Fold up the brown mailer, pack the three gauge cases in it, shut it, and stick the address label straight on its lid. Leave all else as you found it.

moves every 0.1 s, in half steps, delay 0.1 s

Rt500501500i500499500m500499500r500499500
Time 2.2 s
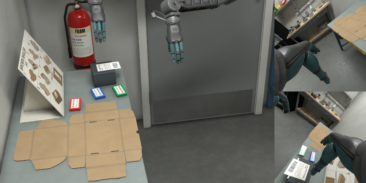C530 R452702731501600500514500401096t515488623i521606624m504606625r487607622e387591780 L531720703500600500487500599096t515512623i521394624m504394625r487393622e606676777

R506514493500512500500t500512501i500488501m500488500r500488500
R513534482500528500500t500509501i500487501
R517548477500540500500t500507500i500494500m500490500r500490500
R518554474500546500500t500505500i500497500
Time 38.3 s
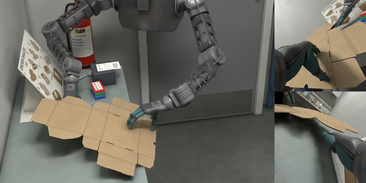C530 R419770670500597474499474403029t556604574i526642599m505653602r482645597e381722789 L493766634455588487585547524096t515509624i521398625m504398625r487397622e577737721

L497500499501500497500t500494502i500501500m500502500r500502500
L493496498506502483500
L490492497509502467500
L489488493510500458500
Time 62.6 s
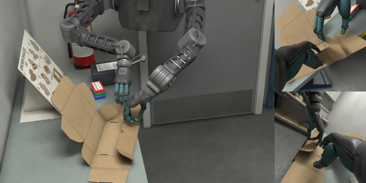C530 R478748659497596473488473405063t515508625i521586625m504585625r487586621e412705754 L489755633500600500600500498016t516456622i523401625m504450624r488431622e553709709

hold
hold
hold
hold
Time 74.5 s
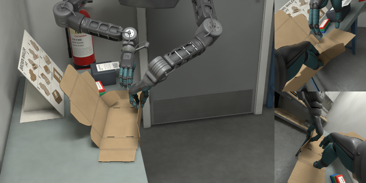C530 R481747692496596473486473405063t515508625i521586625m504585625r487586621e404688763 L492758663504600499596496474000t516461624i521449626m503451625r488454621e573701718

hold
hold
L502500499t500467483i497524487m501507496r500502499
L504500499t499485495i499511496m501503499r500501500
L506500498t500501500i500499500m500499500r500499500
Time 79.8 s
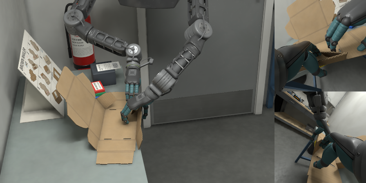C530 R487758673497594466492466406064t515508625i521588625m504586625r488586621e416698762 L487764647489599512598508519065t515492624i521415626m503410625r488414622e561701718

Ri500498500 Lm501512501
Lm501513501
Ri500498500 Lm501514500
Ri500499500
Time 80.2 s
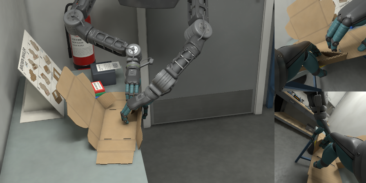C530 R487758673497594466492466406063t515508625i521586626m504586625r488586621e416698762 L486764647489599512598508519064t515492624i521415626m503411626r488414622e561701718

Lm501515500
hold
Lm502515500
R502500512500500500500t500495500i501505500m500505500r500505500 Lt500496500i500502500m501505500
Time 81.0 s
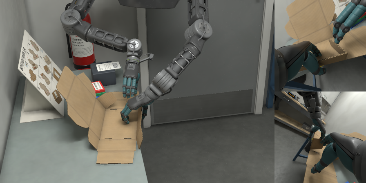C530 R485755682494594465485465408096t515492624i522605624m504602625r488603621e412698764 L487764647490599512598508518054t515484624i521419625m504411624r487415621e561701718

R563510583496546501500i500500499r500508497e589550492 Lt500500501r500508500
R587520576494550502500i500494503m500502499e629556490 Lt500501500i500501500
R596532567493544505500e641562507 Lm500506501r500507500
R593544555495534504500e637568536 Lr500506500
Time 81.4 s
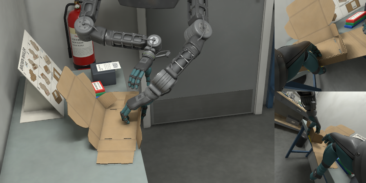C530 R495756700482592466457462419096t515477617i522618617m504617619r488617616e428708764 L486764647490599512598508518050t515482625i521422625m504413624r487419621e561701718

R579564541497520503500e617568556 Lt500507500i500494500m500503501r500498500
R564584529e595558565 Lr500495500
R539598517e567538552
R512602510e541518529 Lt500504500i500498500r500496501
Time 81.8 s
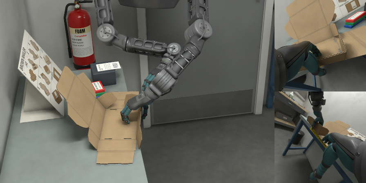C530 R513772708474591467445458428096t515477617i521616618m504617619r488618615e453722775 L487764647490599512598508518060t515488624i521417625m504410624r487417621e561701718

R477580507e502518523 Lm501507502r500496501
R452552508e469528531 Li500499500m501508502
R429530510e442530535 Lm500509502
R424518509 Lm500509502r500496500
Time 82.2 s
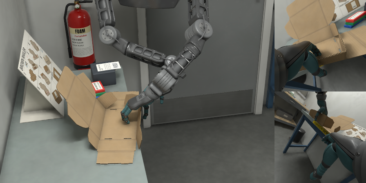C530 R508786709474591467445458428096t515477617i521616618m504617619r488618615e456727782 L487764647490599512598508518064t515491624i521415625m504410624r488416622e561701718

R449508506 Lm500510502
Lr500500499
R504500505 Lm500509502r500502500
hold
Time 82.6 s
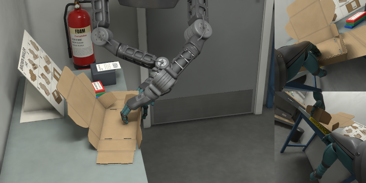C530 R497788709475591467445458428096t515477617i521616618m504617619r488618615e446729785 L486764647489599512598508518062t515492624i521415625m504413625r488412621e561701718

R500500506t500503502i500495503m500495503r500494503
R499480503499500503500t500512507i500488507m500488506r500487506 Lm500510502
R497454499497500503500i500488506m500488505r500488505
R493444494495502504500t500509504i500486504m500488503r500490503 Lm501510501
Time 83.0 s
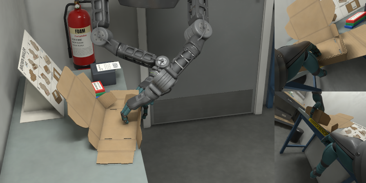C530 R497786709474590466445457428096t515481620i521612621m504611623r488611619e445729785 L486764647489599512598508518063t515492624i521415625m504413625r488414622e561701718

R489448489495502504500t500512502i500487502m500489501r500488501
R487452482495500504500i500492499m500488500r500487500 Lm501511501
R480456475494500502500i500494498m500489499r500488500e479484478
R462452467492510484500t500512500i500492499m500488500r500488500
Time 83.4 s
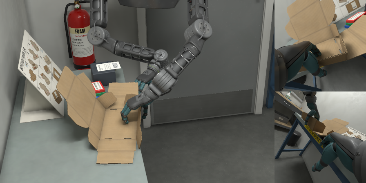C530 R493773704471588462446452430080t515497624i521592626m504592625r488593621e441727782 L486764647489599512598508518062t515492624i521415625m504413626r488414622e561701718

R445444461487522460500t500512500i500488500m500489500r500489500
R431440460485530444500t500511500i500495500m500495500r500495500 Lm500512500
R426438457482536434500t500504500i500496500m500497500r500497500e449502519
R435456463470540438500t500504500e468506523
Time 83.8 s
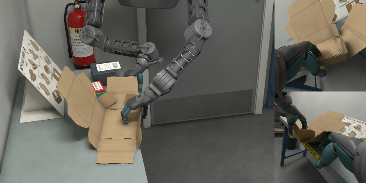C530 R481760694493590457422468446056t515510624i521581625m504581625r488582622e432726782 L486764647489599512598509518062t515492624i521415625m504414626r488414622e561701718

R446478469460546451500t500504500i500498500e492514524
R452494475457548459500t500507500i500496500m500498500r500499500e507516525 Lm500511500
R452498475455546461500t501516498i500491499m500495499e512516521
R441502480456540463500t500499500i500502500m499500500e501514525
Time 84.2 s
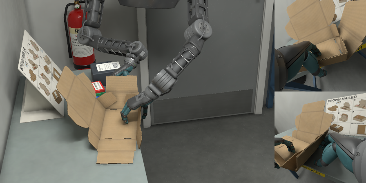C530 R469755685506573432402492483046t515516624i521576625m504579625r488580622e429728787 L486764647489599512598508518062t515492624i521415625m504414625r488414622e561701718

R432506483459530464500t500495500i500507500m500502500e482512530
R422508487471506468500i501510501e448502539
R422506485485480476500i501507500e416490544 Lm501512500
R440502482496456482500i500501500e402474539
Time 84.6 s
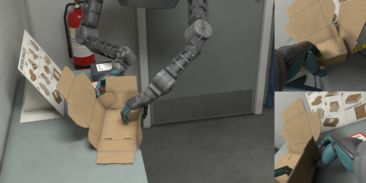C530 R454755680512552416401515495052t513513624i521581625m504579625r488580622e424730794 L486764647489599512598508518062t515492624i521415625m504414625r488414622e561701718

R465502481501444487500i500498500e404462528
R484500485503452490500 Lm501512500
R493500492502470495500t503503500
R500500500501484497500t504503500
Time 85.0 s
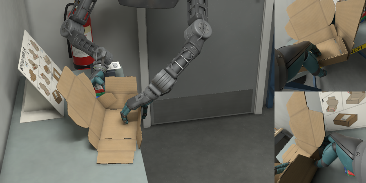C530 R447754675544550425410524463053t513512624i521580625m504580625r488580622e405724799 L486764647489599512598508518062t515492624i521415625m504415625r488414622e561701718

hold
Rt504504500
Rt504504501
hold
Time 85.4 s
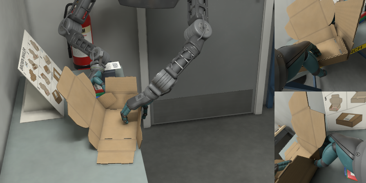C530 R447754675548549427412524459051t514514624i521579625m504580625r488580622e403722800 L486764647489599512598508518062t515492624i521415625m504414625r488414622e561701718

Lm501513500
hold
R504504505t503500500i500502500m500502500r500502500
R516504503501504502500 L513530517504502482500
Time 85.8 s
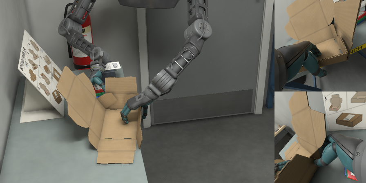C530 R447754675548549427412524459050t515515625i521579625m504580625r488580622e403722800 L486764647489599512598508518062t515492624i521415625m504415625r488414622e561701718

R532502501500510504500 L508528516503502469500
R545500500498512505500t502499499 L508528516504502460500m500511501
R548502501497512503500 L511530517504500460500
R548502501497512503500t501498499e539514479 L513534518504500460500
